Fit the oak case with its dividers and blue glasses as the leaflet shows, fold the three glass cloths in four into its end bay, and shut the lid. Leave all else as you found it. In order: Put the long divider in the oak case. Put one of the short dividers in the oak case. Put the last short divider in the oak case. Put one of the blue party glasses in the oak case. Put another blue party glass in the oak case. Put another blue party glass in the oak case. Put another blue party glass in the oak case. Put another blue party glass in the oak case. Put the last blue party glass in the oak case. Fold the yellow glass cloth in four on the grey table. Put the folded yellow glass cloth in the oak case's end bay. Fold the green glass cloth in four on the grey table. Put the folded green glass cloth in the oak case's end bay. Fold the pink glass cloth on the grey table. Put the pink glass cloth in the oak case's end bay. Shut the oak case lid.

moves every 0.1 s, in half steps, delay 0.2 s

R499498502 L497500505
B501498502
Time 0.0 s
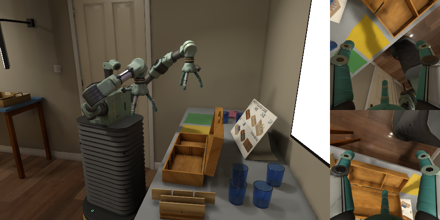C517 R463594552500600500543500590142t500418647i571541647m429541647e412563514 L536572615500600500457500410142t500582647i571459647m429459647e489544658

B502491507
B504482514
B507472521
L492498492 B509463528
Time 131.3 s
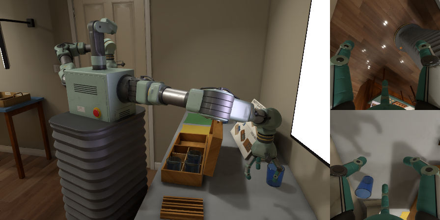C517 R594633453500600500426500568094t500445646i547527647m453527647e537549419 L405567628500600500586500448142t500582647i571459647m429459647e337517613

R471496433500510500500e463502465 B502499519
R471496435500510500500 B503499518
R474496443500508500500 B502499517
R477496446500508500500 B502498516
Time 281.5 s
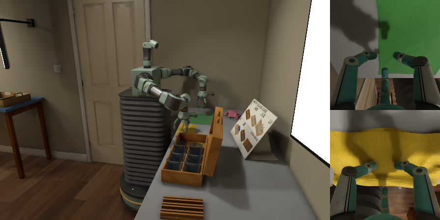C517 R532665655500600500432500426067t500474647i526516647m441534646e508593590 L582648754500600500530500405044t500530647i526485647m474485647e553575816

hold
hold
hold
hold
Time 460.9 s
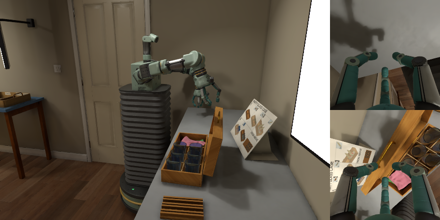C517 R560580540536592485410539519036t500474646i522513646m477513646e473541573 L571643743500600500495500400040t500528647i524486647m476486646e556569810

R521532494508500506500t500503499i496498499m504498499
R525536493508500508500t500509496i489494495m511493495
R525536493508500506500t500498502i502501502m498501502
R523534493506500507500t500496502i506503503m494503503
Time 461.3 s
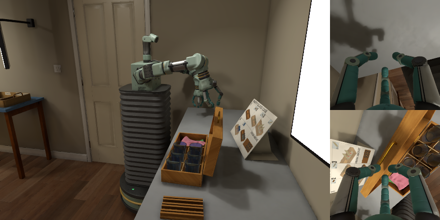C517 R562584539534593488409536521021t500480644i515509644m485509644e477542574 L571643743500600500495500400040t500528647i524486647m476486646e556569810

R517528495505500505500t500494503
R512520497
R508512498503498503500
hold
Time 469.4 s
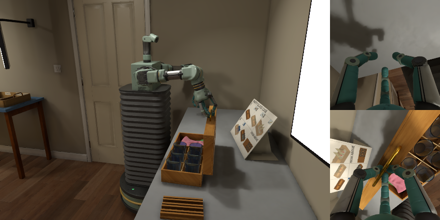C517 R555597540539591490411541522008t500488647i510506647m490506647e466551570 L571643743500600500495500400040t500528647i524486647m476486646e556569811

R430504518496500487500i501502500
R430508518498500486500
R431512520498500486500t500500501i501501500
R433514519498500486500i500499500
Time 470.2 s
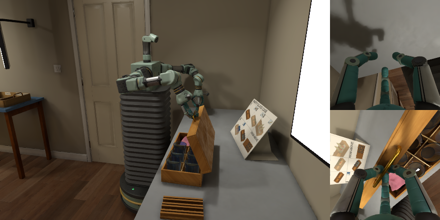C517 R536600545552585487418553520009t500488647i511507647m489508647e439561570 L571643743500600500495500400040t500528647i524486647m476486646e556569810

R438528517496498487500m500499500e427544523
R440532517498500486500
R442534516498500486500i499499499m501499499
R444538516498500486500
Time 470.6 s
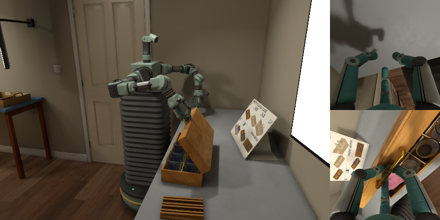C517 R526605547558580486422559519009t500488647i511507647m489507647e426568573 L571643743500600500495500400040t500528647i524486647m476486646e556569810

R446540515496500487500
R448542515497500488500i499499500
R452540514497500488500
R458538512497500488500
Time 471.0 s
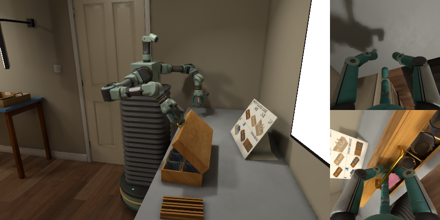C517 R517612549564575484427566518008t500488647i510507646m490507647e412576579 L571643743500600500495500400040t500528647i524486647m476486646e556569810

R462536511499500488500i499498500
R467532509499500490500m500498499
R472530510498500492500e474530524
R479524508498500494500i500498499
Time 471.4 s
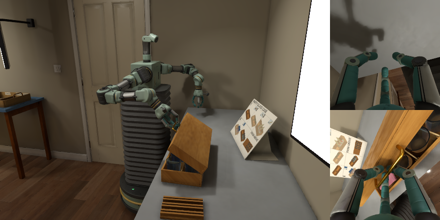C517 R511619551569571484431571517008t500488647i510507647m490507647e404581585 L571643743500600500495500400040t500528647i524486647m476486646e556569810

R483518507498500494500m500498500
L499498502
hold
hold
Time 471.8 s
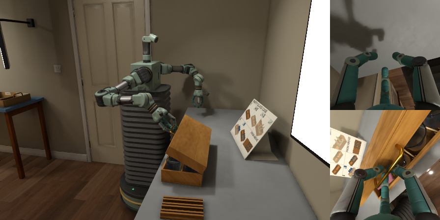C517 R508623551571569483433573517008t500488647i510506647m490506646e402584587 L571643743500600500495500400040t500528647i524486647m476486646e556569810

Ri499498499
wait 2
R494500502
R490506503499500498500
R485514504499500496500
R481522507498500494500
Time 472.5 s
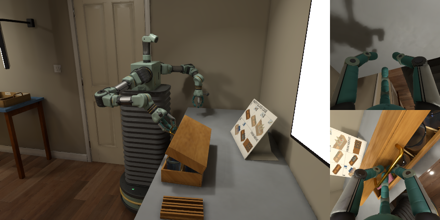C517 R508623551571568483434573517008t500488647i510506647m489506647e401585588 L571643743500600500495500400040t500528647i524486647m476486646e556569810

R479530508498500492500i500499499
R477536508497500490500
R477540507497500490500m501499499e482538530
R477542507497500490500
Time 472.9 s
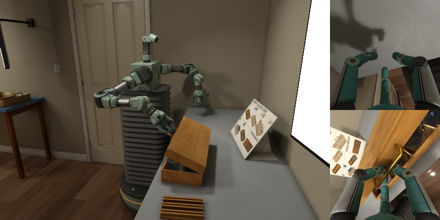C517 R506626552573566483436575516008t500488647i510506646m489506647e399587591 L571643743500600500495500400040t500528647i524486647m476486646e556569810

R479542506497500490500i500499500
R481542507497500490500
R483542507497500490500
R485540506497500490500
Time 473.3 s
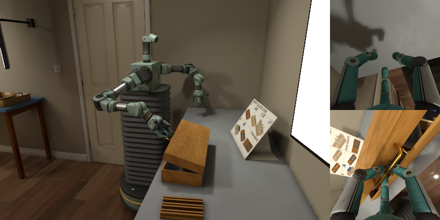C517 R503634553576562482440579515008t500488647i510506646m489506646e395595597 L571643743500600500495500400040t500528647i524486647m476486646e556569810

R487536504498500492500m501498500
R489530505498500492500i499498500
R491524505498500494500
R491522505498500494500
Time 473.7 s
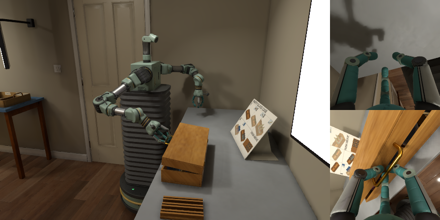C517 R501641553579558481444581514009t500488647i511506646m489506647e394598600 L571643743500600500495500400040t500528647i524486647m476486646e556569810

R495518504e502524514
R495514504499500496500m501498499e503522512
R495512504499500496500
R495510504
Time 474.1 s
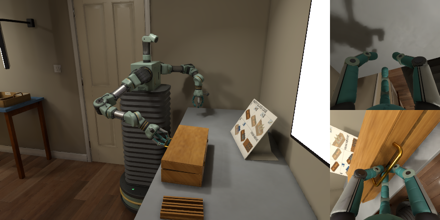C517 R500645553581555480446583513008t500488647i511506647m490506647e394603603 L571643743500600500495500400040t500528647i524486647m476486646e556569810

R497508503
R496506501499500498500m501498499
R496504501i498498499m501498499
R496506501499500498500i499500499m500499499
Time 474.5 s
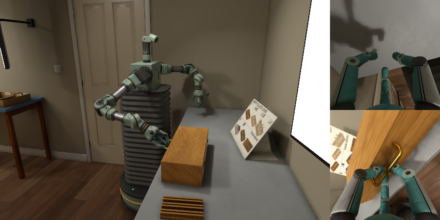C517 R500647553582554480448584513008t500488647i511506647m490506647e394604604 L571643743500600500495500400040t500528647i524486647m476486646e556569810

Ri500501500m499501500
hold
hold
hold
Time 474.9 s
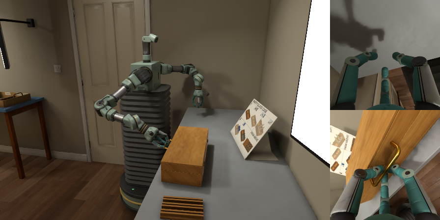C517 R499649553582553480448585513006t500488647i509505646m490505646e394605605 L571643743500600500495500400040t500528647i524486647m476486646e556569810

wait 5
Rt500492499i507504500m493505500
Rt500487499i511507500m489507500
hold
Rt500494500
hold
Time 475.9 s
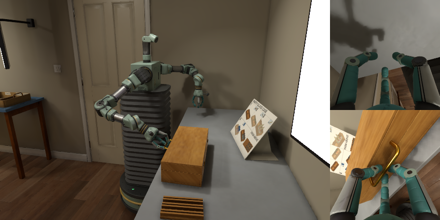C517 R500649553582553480448585513019t500482646i514508646m485509646e394605605 L571643743500600500495500400040t500528647i524486647m476486646e556569810

hold
Ri501500500
R496496501t500499500
R494494502t500498501
R492494502
R493496504t500499500
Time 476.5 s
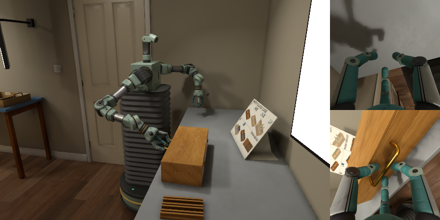C517 R499649553582553480448585513033t500476646i521512646m479512646e394605605 L571643743500600500495500400040t500528647i524486647m476486646e556569810

R495496504t500501500
hold
hold
hold
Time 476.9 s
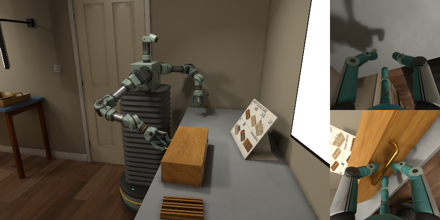C517 R499648554582553480448585513033t500476647i521512646m479512646e393605605 L571643743500600500495500400040t500528647i524486647m476486646e556569810

hold
R494496502
R492494502
R485490504
R481484507
R473480508
R469478509
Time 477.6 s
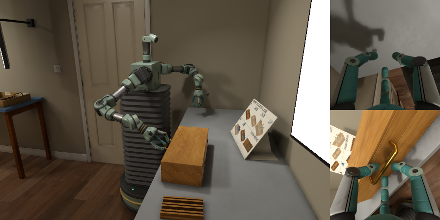C517 R498648554582553480448585513033t500476647i521512646m479512646e393605606 L571643743500600500495500400040t500528647i524486647m476486646e556569810

R465476510
R466474514e474472511
R469466517499500504500e469450502
R474458524500502508500e470436496
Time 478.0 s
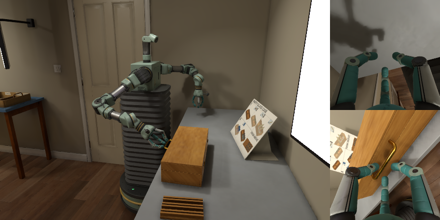C517 R493645555582553480448585513033t500476647i521512646m479512646e388602609 L571643743500600500495500400040t500528647i524486647m476486646e556569810

R478446531498502515500e471426492
R480436541499504519500e473424493
R484428548498504523500e477426492
R486422552497504526500e483428490
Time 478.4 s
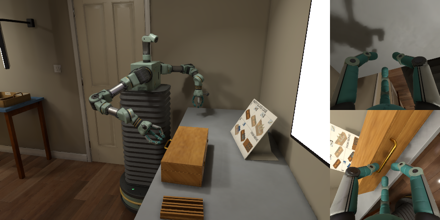C517 R489640558580556479445583513033t500476647i521512646m479512646e384594608 L571643743500600500495500400040t500528647i524486647m476486646e556569810

R486420554497504528500e490430486
R488420553497504528500e495432483
R489426549499504525500e501440481
R491436542498504521500e505444480
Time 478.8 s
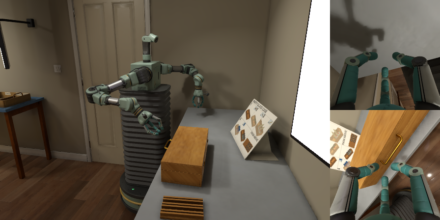C517 R487629565571566477435575513033t500476647i521512646m479512646e381583607 L571643743500600500495500400040t500528647i524486647m476486646e556569810

R490452532499502517500e506458484
R494466523499502513500e506466484
R496478514e504484491
Re506490492
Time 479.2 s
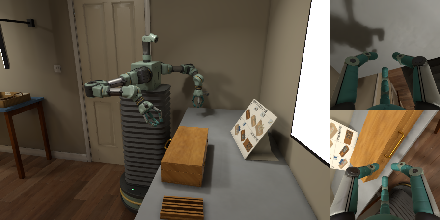C517 R485618572561575475426565514033t500476647i521512646m479512646e381572604 L571643743500600500495500400040t500528647i524486647m476486646e556569810

hold
hold
hold
hold
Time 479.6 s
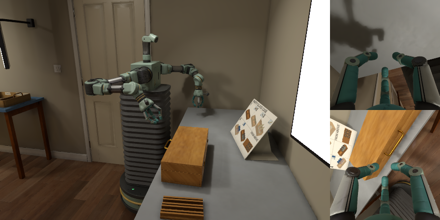C517 R485616573559577475424563515033t500476647i521512646m479512646e381571604 L571643743500600500495500400040t500528647i524486647m476486646e556569810

hold
hold
hold
hold
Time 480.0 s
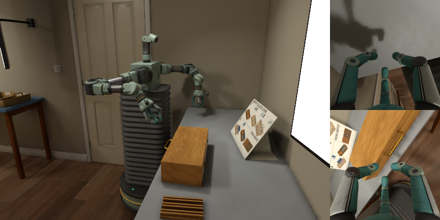C517 R485617573559577475424563515033t500476647i521512646m479512646e381571604 L571643743500600500495500400040t500528647i524486647m476486646e556569810

hold
hold
hold
hold
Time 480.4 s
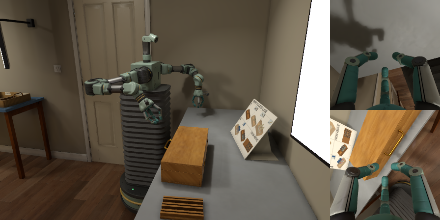C517 R485617573559577475424563515033t500476647i521512646m479512646e381571604 L571643743500600500495500400040t500528647i524486647m476486646e556569810

done
